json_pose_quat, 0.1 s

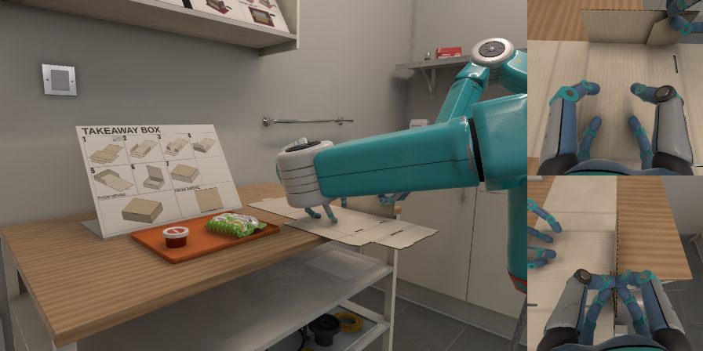R 504 -109 60, 71 3 -70, -47 -73 -50, 4, tips 0 -7 116, 7 0 116, 0 11 117, -14 0 118. L 577 27 31, 4 -65 -76, -68 -58 45, 61, tips 0 37 123, 36 0 123, 0 -38 123, -37 0 123. Base. Camera -19 758 275, 76 -63 -16, -64 -77 0
{"right": {"position": [0.504, -0.109, 0.060], "rotation": [0.156, -0.859, 0.337, -0.352], "gripper": 0.004, "thumb": [0.000, -0.007, 0.116], "index": [0.007, 0.000, 0.116], "middle": [0.000, 0.011, 0.117], "ring": [-0.014, 0.000, 0.118]}, "left": {"position": [0.577, 0.027, 0.031], "rotation": [0.315, 0.875, -0.336, 0.147], "gripper": 0.061, "thumb": [0.000, 0.037, 0.123], "index": [0.036, 0.000, 0.123], "middle": [0.000, -0.038, 0.123], "ring": [-0.037, 0.000, 0.123]}, "base": [0.000, 0.000, 0.000]}

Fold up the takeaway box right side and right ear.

{"right": {"position": [0.506, -0.108, 0.060], "rotation": [0.154, -0.860, 0.337, -0.352], "gripper": 0.000, "thumb": [0.000, -0.009, 0.117], "index": [0.003, 0.000, 0.114], "middle": [0.000, 0.004, 0.114], "ring": [-0.007, 0.000, 0.115]}, "left": {"position": [0.576, 0.028, 0.019], "rotation": [0.314, 0.877, -0.334, 0.142], "gripper": 0.077, "thumb": [0.000, 0.036, 0.123], "index": [0.037, 0.000, 0.123], "middle": [0.000, -0.053, 0.125], "ring": [-0.059, 0.000, 0.123]}}
